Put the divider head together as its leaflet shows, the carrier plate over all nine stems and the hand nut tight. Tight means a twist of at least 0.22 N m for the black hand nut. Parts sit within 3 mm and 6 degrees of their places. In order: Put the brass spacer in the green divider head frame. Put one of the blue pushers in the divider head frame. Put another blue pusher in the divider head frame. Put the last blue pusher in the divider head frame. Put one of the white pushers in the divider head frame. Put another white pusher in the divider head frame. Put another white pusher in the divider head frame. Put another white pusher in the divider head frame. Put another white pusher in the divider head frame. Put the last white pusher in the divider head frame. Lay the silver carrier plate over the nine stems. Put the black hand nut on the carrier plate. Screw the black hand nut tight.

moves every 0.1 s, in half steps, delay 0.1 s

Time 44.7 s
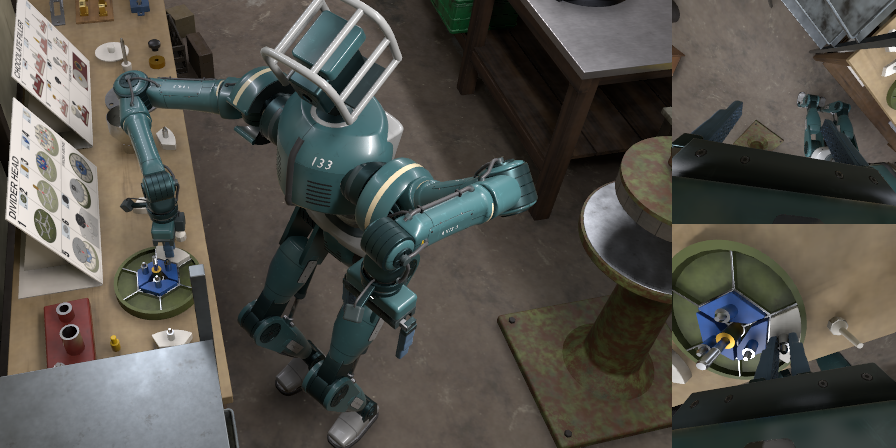C547 R412844543500600500494500600015e388780612 L526755427499600499430500571110e581717476

hold
hold
hold
hold
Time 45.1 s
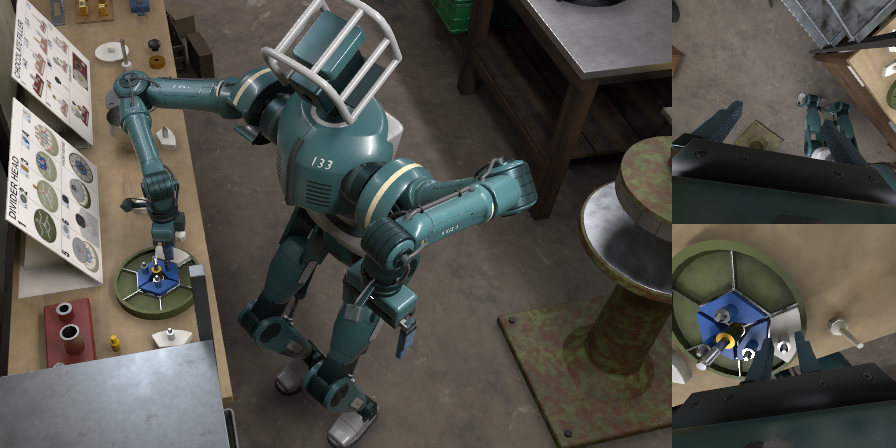C547 R412844542500600500494500600033e388780612 L526755427499600499430500571110e581717476

hold
R500484500
R500456500
R499424503
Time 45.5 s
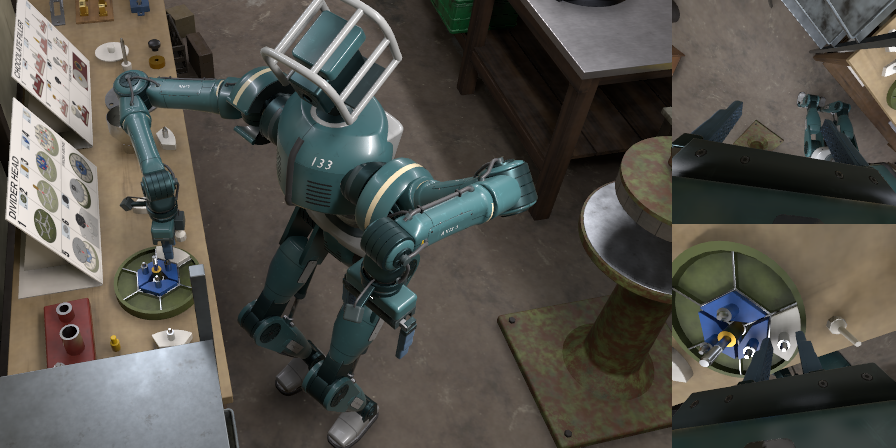C547 R412840542500600500494500600033e388778613 L526755427499600499430500571110e581717476

R498400504e498454508
R495392521500498500500
R490392548500496500500
R486418582500496500500
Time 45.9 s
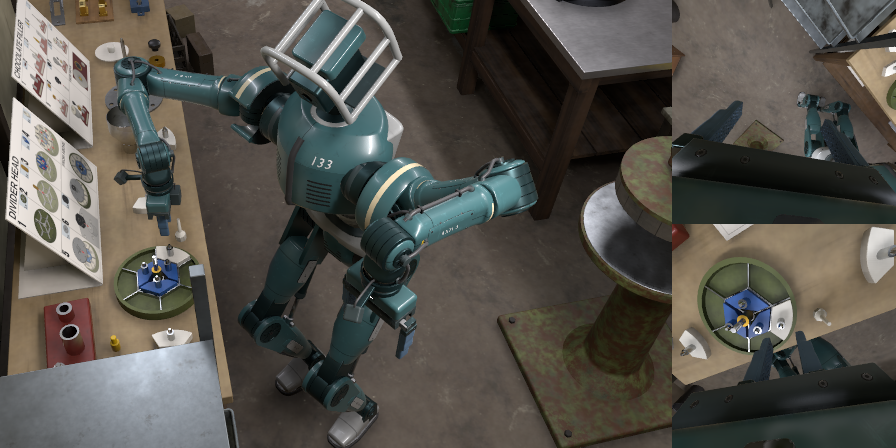C547 R411819547500600499493501600033e389769619 L526755427499600499430500571110e581717476

R481448610502496499500
R478478624502496499500
R476492631502494499500
R476500631
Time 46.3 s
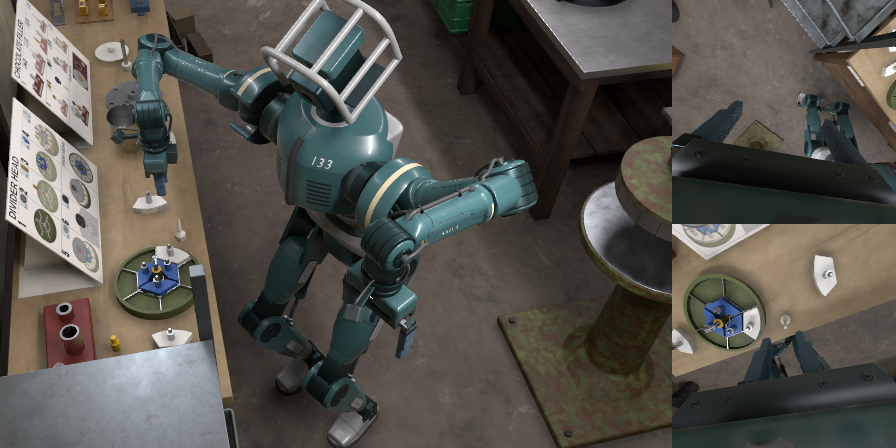C547 R407811571500600499490501599033e401770645 L526755427499600499430500571110e581717476

R475502633503496501500
R477502632501496502500e629524603
R477502632500496500500e633524584
R477502630502496499500e626504564
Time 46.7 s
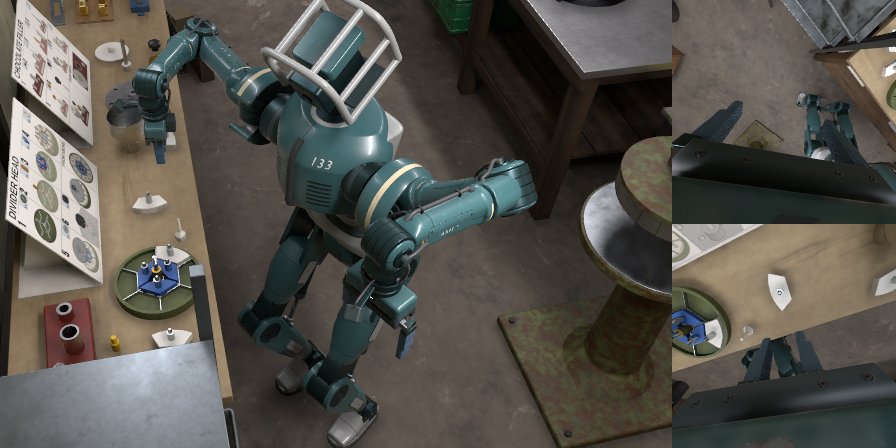C547 R402812598500600499487501599033e427774667 L526755427499600499430500571110e581717476

R476502631502496499500e626474549
R477502632503496501500e620458534
R474500632501496502500
R474502629503496501500
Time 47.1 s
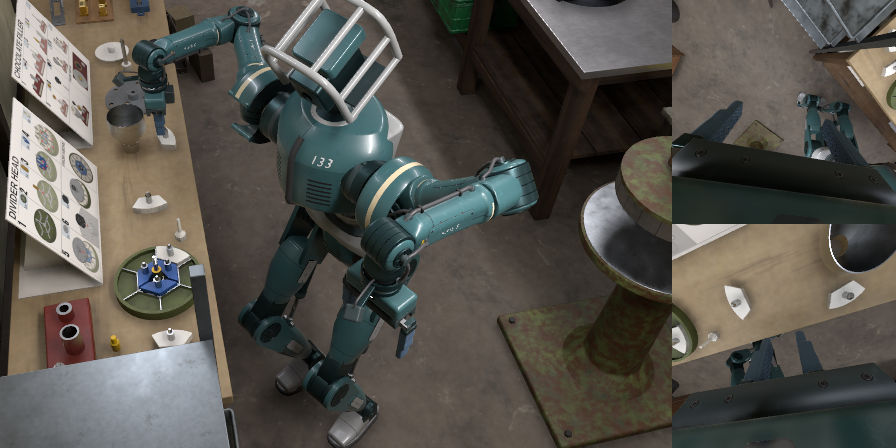C547 R397812626500600499484501599033e452769675 L526755427499600499430500571110e581717476

R474506629503496501500
R477528622503496501500e549510505
R481558607500496500500
R485582578500496500500
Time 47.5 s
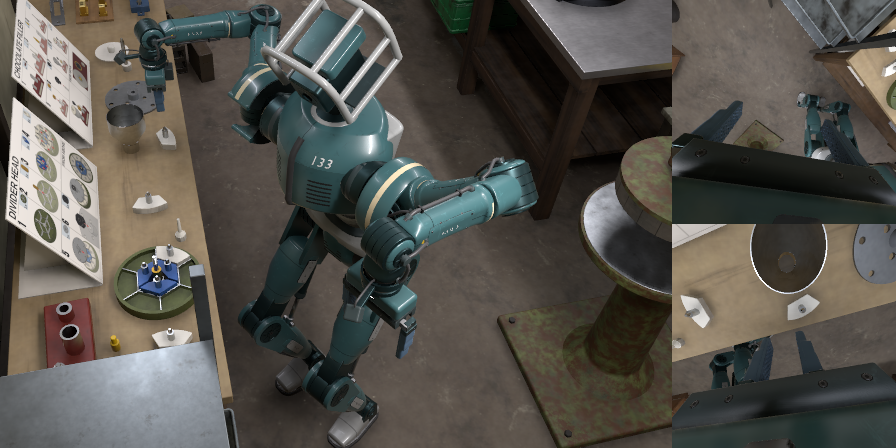C547 R393817650500600499481501598033e462770676 L526755427499600499430500571110e581716476

R492594544501496502500e508518502
R496588515503496501500e502522499 Le500504500
R498570501
R499544498501498502500
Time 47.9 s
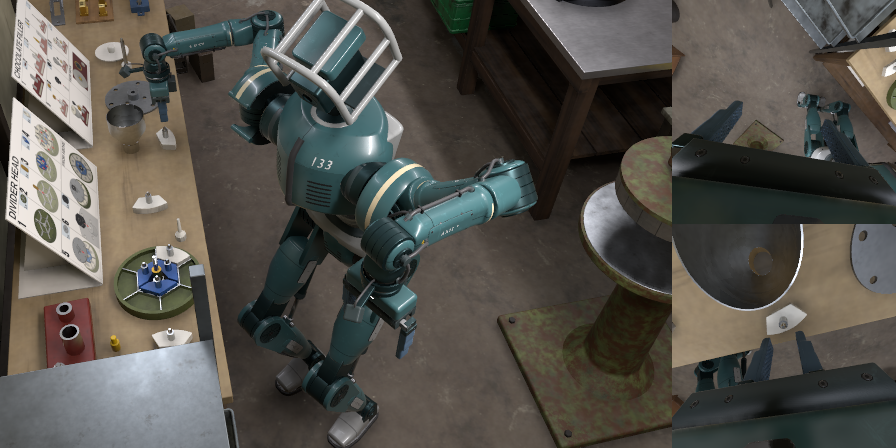C547 R392835656501600500479500598033e463773676 L526754427499600499430500571110e581717476

R500522500
hold
hold
hold
R497520499
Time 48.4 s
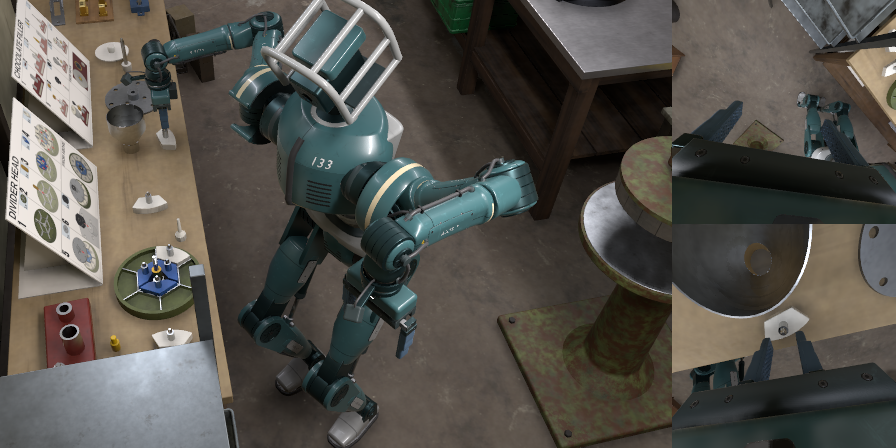C547 R392838656500600500478500598033e463774676 L526755427499600499430500571110e581717476

R494540499
R494552499e487514499
R499548498e489518498
R499530498
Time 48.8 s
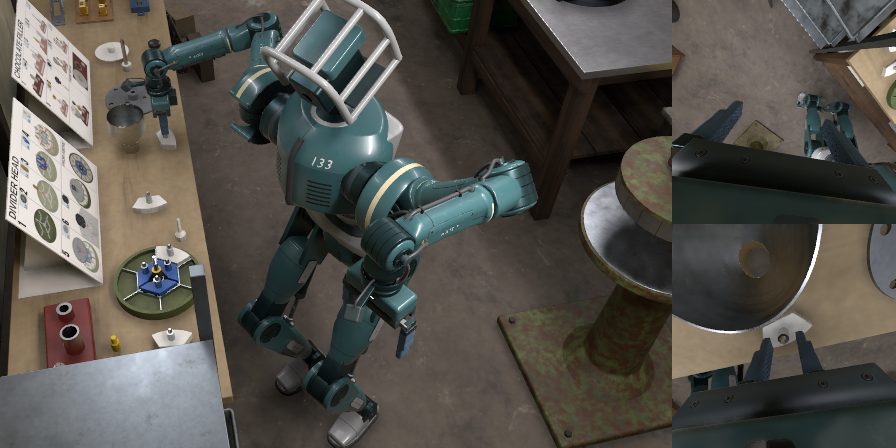C547 R391846656500600500478500598033e461776676 L526755427499600499430500571110e581717476

R500510500
hold
hold
hold
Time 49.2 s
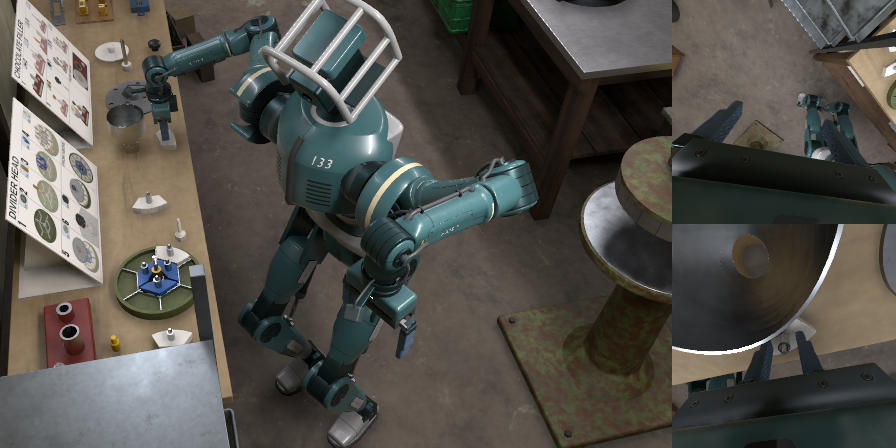C547 R391848656500600500478500598033e461777676 L526755427499600499430500571110e581717476

R500500500500500500467
hold
hold
hold
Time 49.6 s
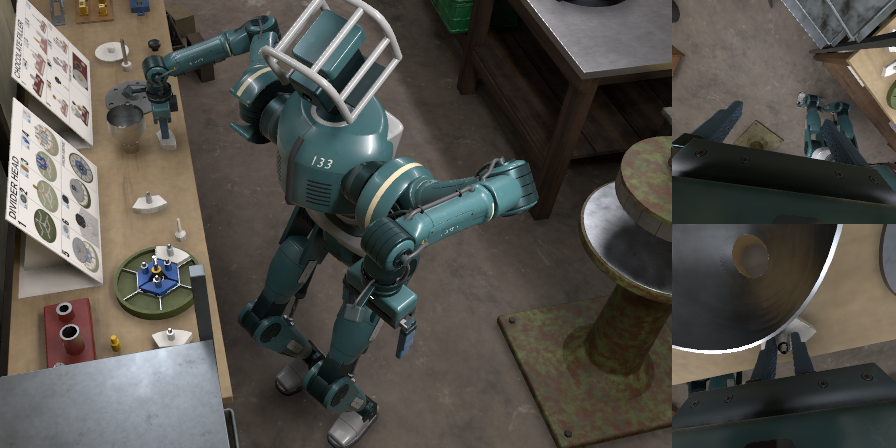C547 R391848656500600500478500598016e461777676 L526755427499600499430500571110e581717476

hold
hold
R500496500
R500470500
R500440500502500499500
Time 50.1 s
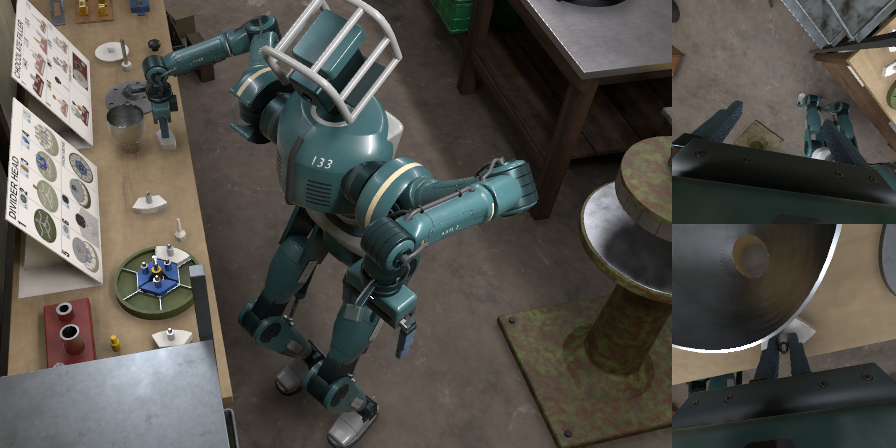C547 R391848656500600500478500598015e461776676 L526755427499600499430500571110e581717476

R499410498e503480501
R498390494e504480502
R502386474500502500500e498480501
R507396449e487480499 Le500496500
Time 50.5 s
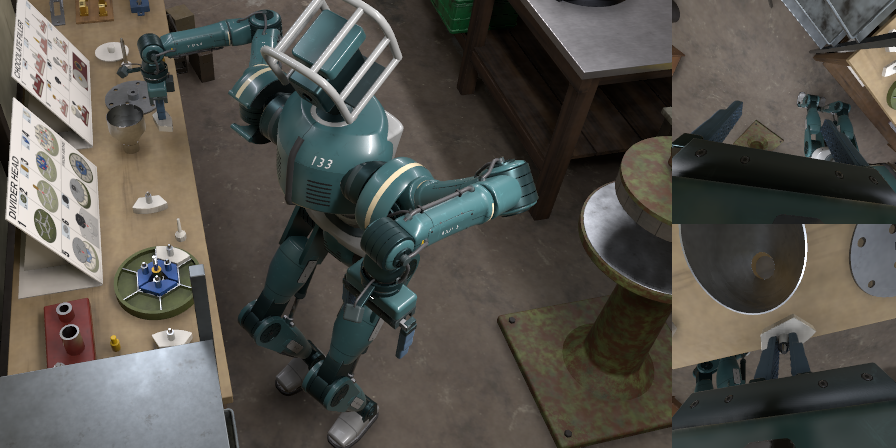C547 R391825654500600501479499598015e462771676 L526755427499600499430500571110e581717476

R509428414500504500500e469484497
R512460387499506498500e454494497
R515484373499508498500e441498495
R514494369499508498500e426496490
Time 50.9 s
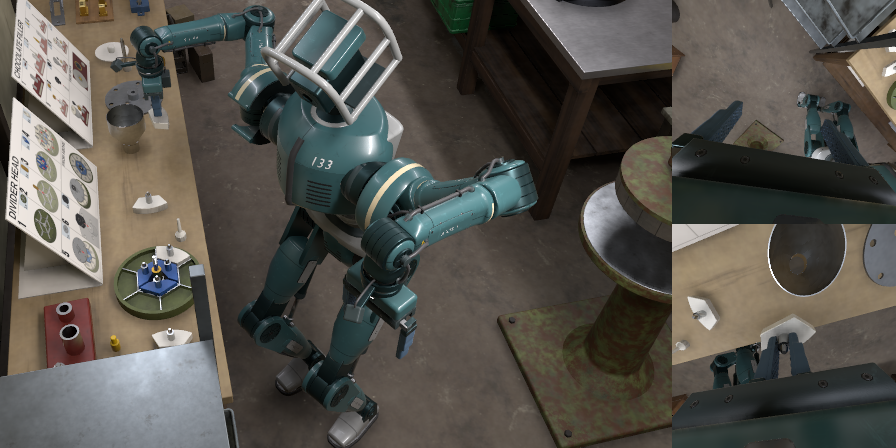C547 R393814633500600501483499599015e453769675 L526754427499600499430500571110e581717476

R518502367499508498500e414494484
R519502366498508501500e401498473
R523500368498506501500e391504461
R527500370497506499500
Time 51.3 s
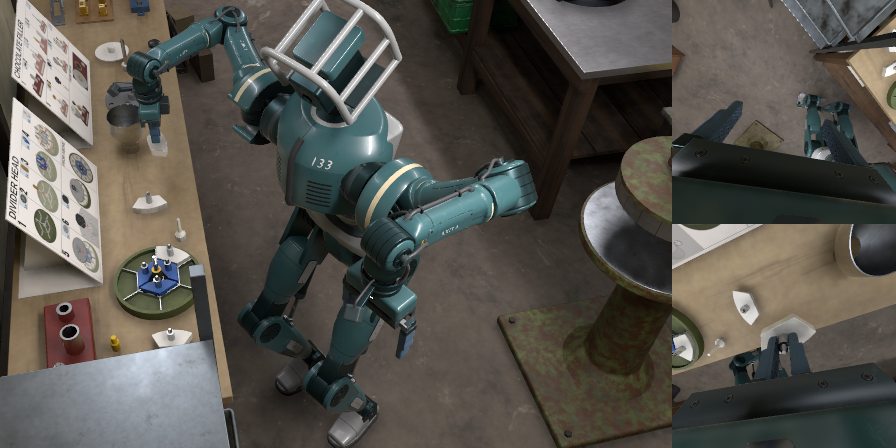C547 R397815606500600501488499599015e433769670 L526754427499600499430500571110e581717476

R531500372499508498500
R536500371500508500500
R540500371500506500500
R544500373497508499500
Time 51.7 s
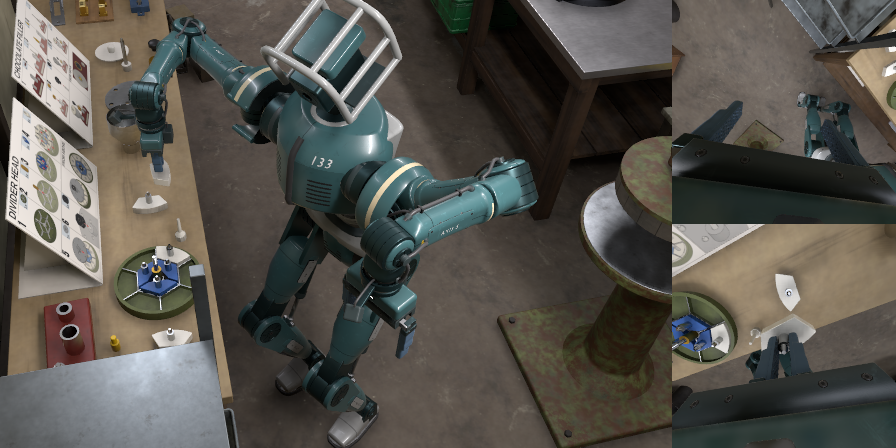C547 R404815579500600501493499600015e408770652 L526755427499600499430500571110e581717476

R548500375497508499500
R549500377497508499500
R550500378500508500500e433506345
R553502379500508500500
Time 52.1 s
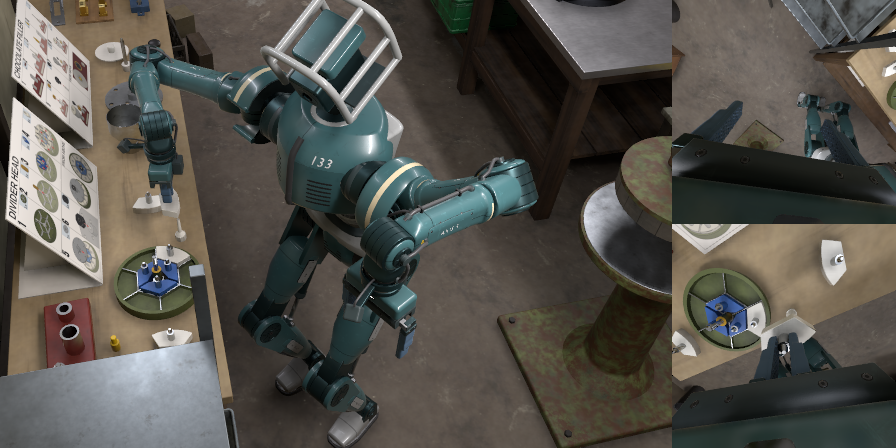C547 R414815554500600501498499600015e390773623 L526755427500600499430500571110e581716476

R553510379500506500500
R551526387497506499500
R535554423497506499500
R519574458
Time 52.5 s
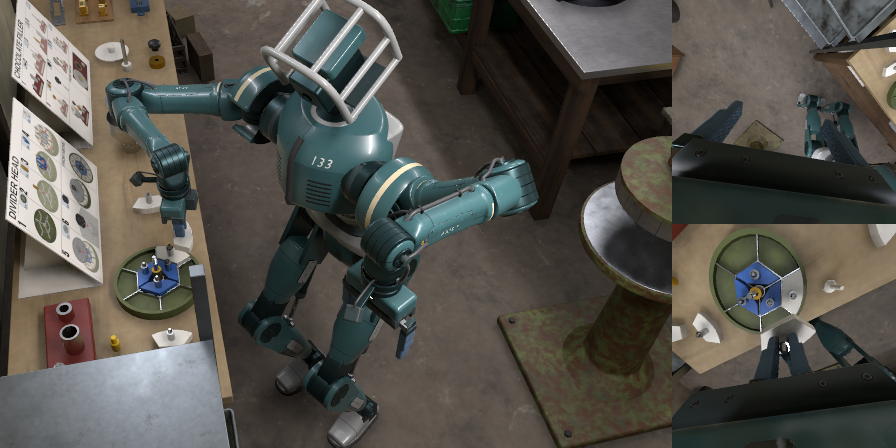C547 R424820532500600501503499600015e386776595 L526755427499600499430500571110e581716476

R507574485
R501558497
R498534501
hold
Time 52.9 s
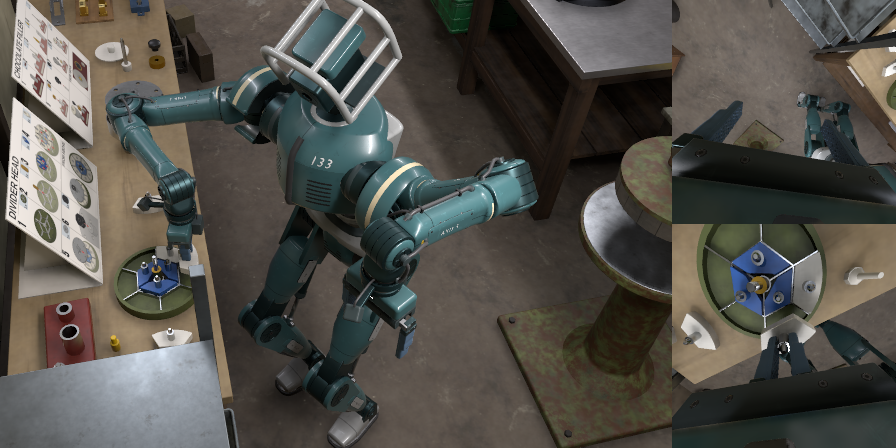C547 R425833530500600500503500600015e387782594 L526755427499600499430500571110e581716476

hold
hold
hold
R496516501
R491530501500502500500
